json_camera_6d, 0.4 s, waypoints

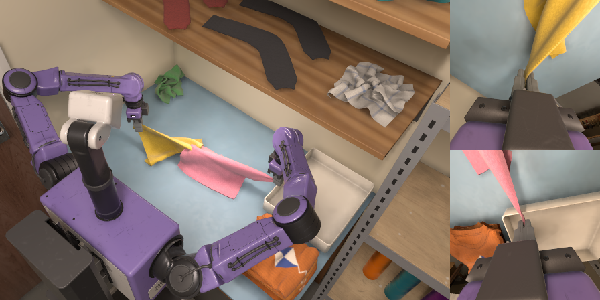R 184 107 1325, -3 65 76, 64 -57 51, 2. L -330 -88 1474, -3 65 76, 0 76 -65, 8. Base. Camera 1189, 4 -64 -76
{"right": {"position": [0.184, 0.107, 1.325], "rotation": [-0.764, -0.504, 0.402, 0.644, -0.567, 0.513], "gripper": 0.002}, "left": {"position": [-0.330, -0.088, 1.474], "rotation": [0.999, 0.023, 0.024, -0.002, 0.762, -0.648], "gripper": 0.008}, "base": [0.000, 0.000, 0.000]}

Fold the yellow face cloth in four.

{"right": {"position": [0.196, 0.112, 1.322], "rotation": [-0.762, -0.503, 0.407, 0.647, -0.568, 0.509], "gripper": 0.002}, "left": {"position": [-0.338, -0.091, 1.477], "rotation": [0.999, 0.017, 0.033, 0.008, 0.764, -0.645], "gripper": 0.008}, "base": [0.000, 0.000, -0.001]}
